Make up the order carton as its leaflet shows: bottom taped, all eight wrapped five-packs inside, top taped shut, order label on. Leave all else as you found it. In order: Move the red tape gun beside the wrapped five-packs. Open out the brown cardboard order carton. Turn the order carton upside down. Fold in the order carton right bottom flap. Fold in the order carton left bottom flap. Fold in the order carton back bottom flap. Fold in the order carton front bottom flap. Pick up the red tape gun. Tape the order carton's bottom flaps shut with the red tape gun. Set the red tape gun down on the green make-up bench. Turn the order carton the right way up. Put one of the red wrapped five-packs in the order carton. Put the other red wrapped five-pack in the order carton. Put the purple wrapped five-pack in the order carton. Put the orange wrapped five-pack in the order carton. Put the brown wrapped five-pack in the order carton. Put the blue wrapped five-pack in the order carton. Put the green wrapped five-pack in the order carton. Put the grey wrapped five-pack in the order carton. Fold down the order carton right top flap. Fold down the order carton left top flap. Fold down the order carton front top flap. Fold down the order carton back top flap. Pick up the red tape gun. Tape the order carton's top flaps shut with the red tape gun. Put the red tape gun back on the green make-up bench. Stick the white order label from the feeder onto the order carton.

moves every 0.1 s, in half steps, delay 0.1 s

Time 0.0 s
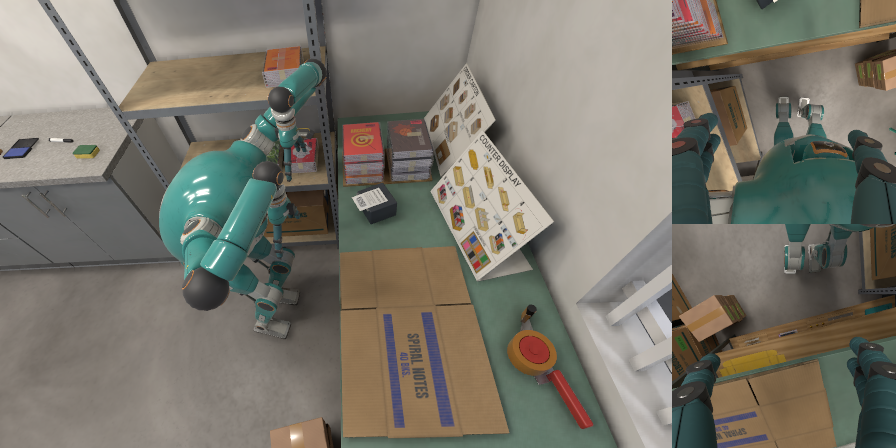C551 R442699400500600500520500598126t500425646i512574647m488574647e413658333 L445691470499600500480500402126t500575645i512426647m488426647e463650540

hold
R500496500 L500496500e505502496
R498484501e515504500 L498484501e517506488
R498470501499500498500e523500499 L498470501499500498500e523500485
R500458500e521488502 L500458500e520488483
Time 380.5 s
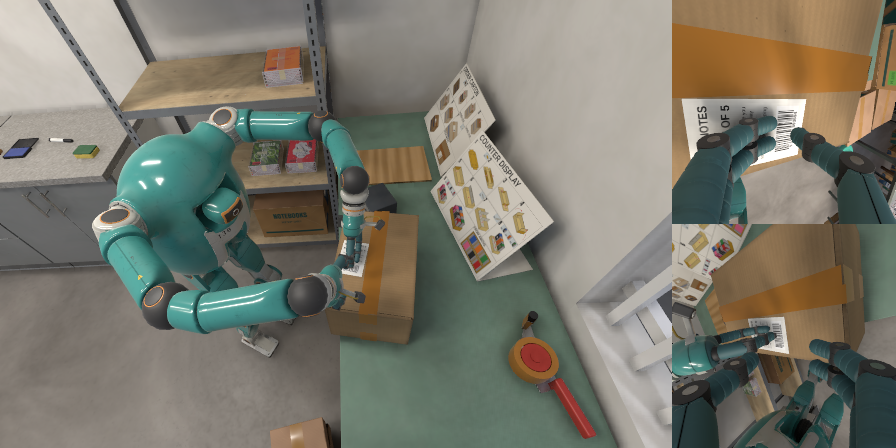C551 R484683350520580557473561425051t500466646i512533646m488533647e399652321 L491704376492589456484455412013t500515645i512485647m488484647e472659472

R493444467494500501500 L495468475492500502500
R493458476 L500440504502500499500i500501499m500501500
R498482488497500502500 L505426536512500498500m500502499
R500496496 L510416554519500496500m500502499
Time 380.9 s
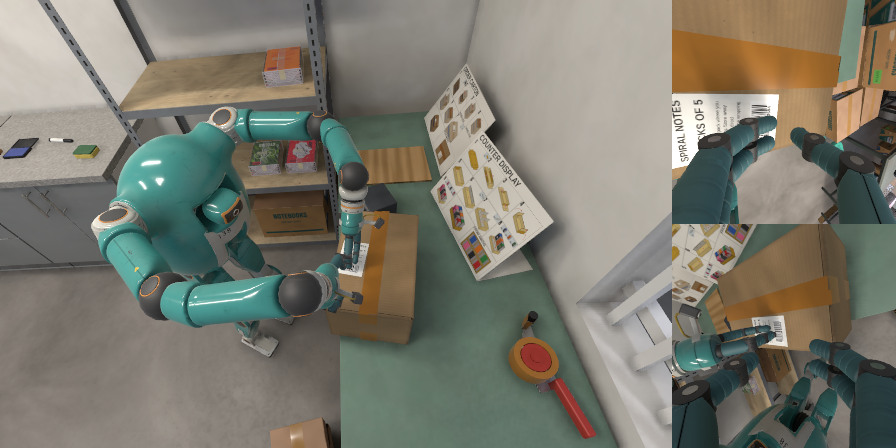C551 R483673344520581555473558423051t500466646i512533646m488533647e400645323 L491695374491588454484453413014t500515645i512485647m488484648e472657470

L511414560520500495500m500502499
L511414560520500495500
L510420559521500497500
L508438546517500497500
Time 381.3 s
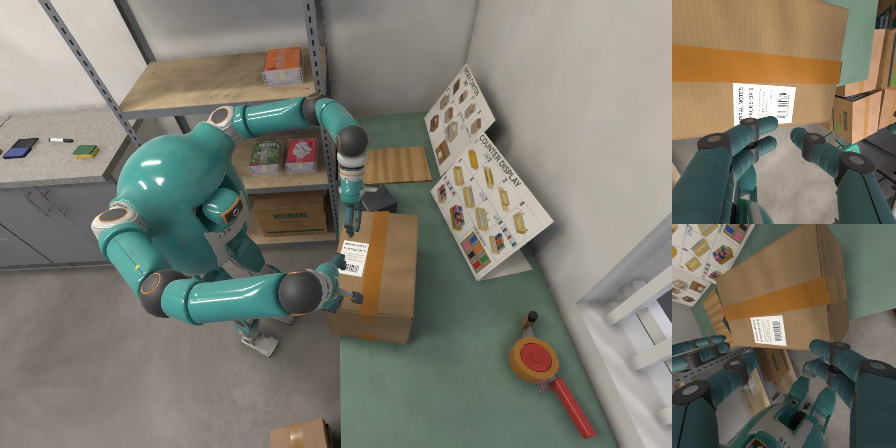C551 R483672343519582554473557423051t500466646i512533646m488533647e401645324 L493677387494594468483467407013t500515645i512486647m488485647e470643472

L506460531511500499500
L503482514506500499500
hold
hold
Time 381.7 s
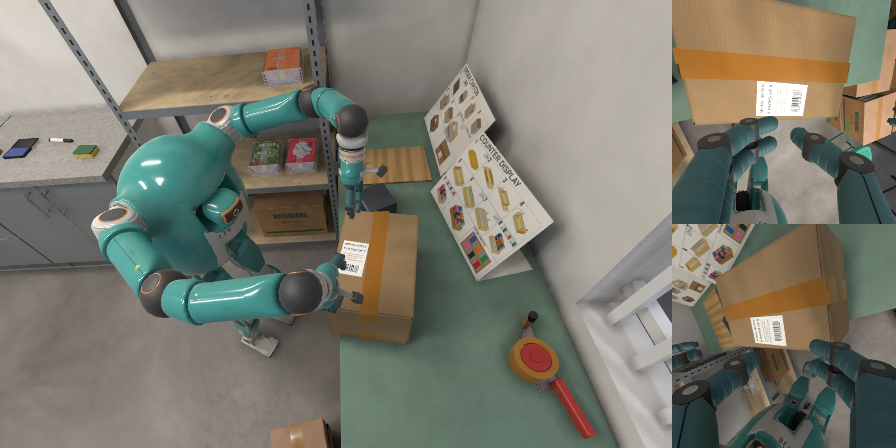C551 R483673343519582554473557423051t500466646i512533646m488533647e401645324 L494669393496597474483474405013t500515645i512486647m488486647e468637472

hold
L500500500
R491496500 L489496501t500509500i500491500m500492500
R472490504 L472488504t500517500i500483500m500483500
R457484506 L458482508t500523500i500476500m500476500e497484520
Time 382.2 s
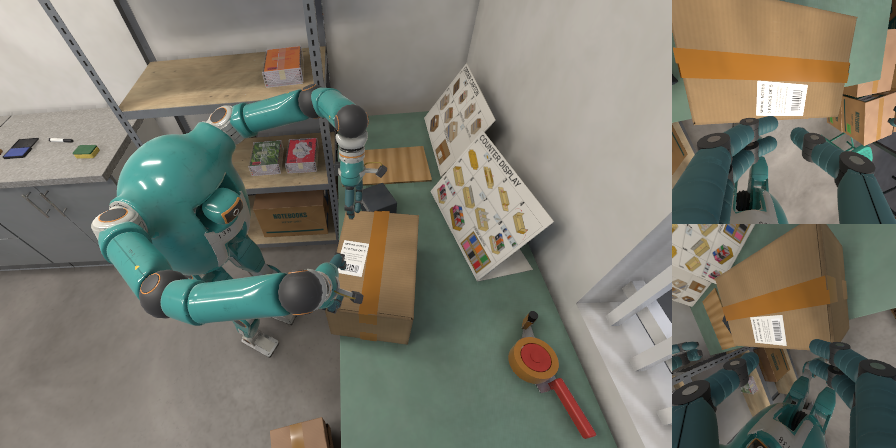C551 R483672343519582554473557423051t500466646i512533646m488533647e400645323 L493669393496597475483474405015t500517645i512485647m488485647e468636472

R451482507 L452482509t500518500e497482520
R452482509e453488467 L454482508
R454484508 L456484507
R466484505 L466486505
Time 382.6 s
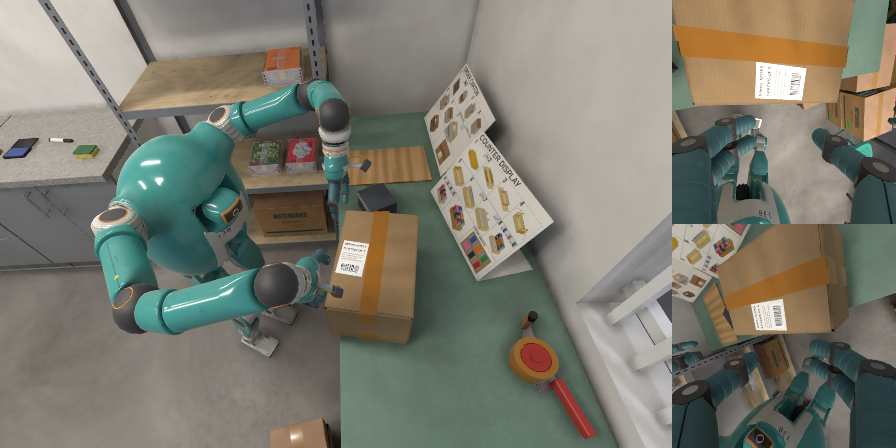C551 R473669345519582553472557422051t500466646i512533646m488533647e390643315 L484665395496597475483474405059t500539645i512463647m488463647e468633477

R483494503 L481494504
hold
R502500499
hold
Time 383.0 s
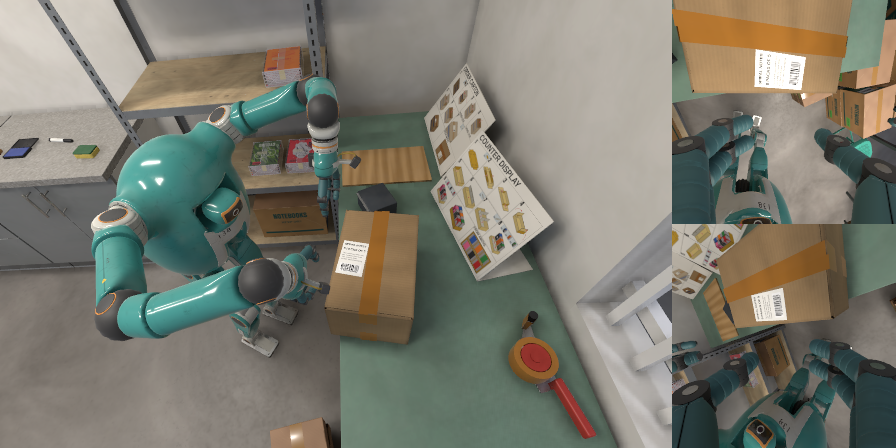C551 R468667346519582554472557423051t500466646i512533646m488533647e386642312 L479663395496597474483474405062t500540645i512461647m488461647e468632478

hold
hold
R500500500 L499500498
R500500500
hold
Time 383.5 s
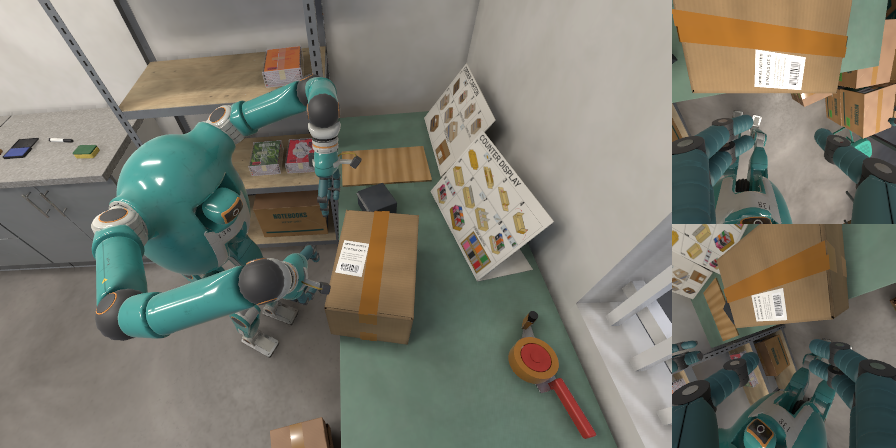C551 R468667346519582554473557423051t500466646i512533646m488533647e386642313 L479663395496597474483474405062t500540645i512461647m488461647e468632478

hold
hold
hold
R500500500
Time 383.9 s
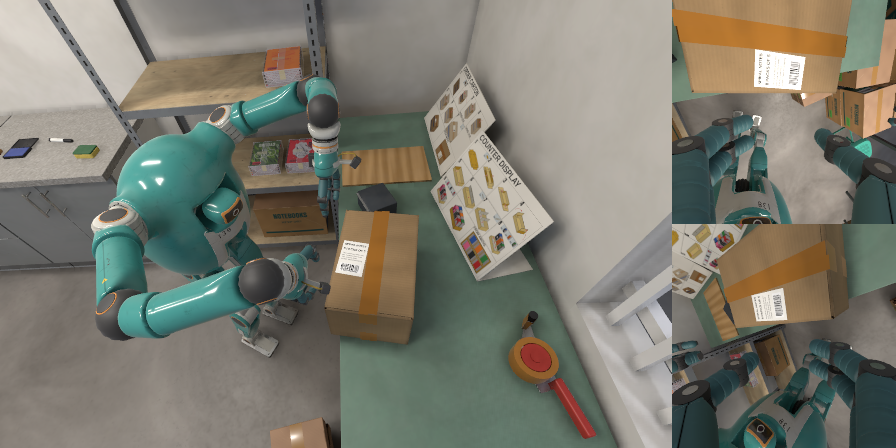C551 R468666346519582554473557423051t500466646i512533646m488533647e386642313 L479663395496597474483474405062t500540645i512461647m488461647e468632478

hold
hold
hold
hold
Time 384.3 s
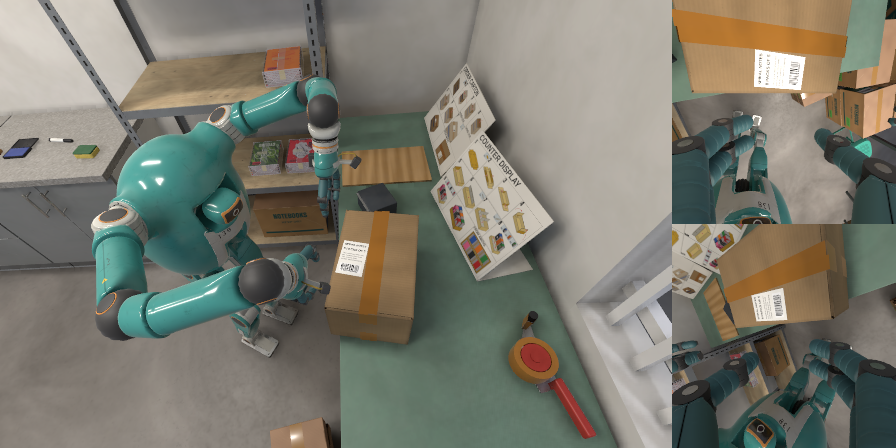C551 R468666346519582554473557423051t500466646i512533646m488533647e386642313 L479663395496597474483474405062t500540645i512461647m488461647e468632478

done
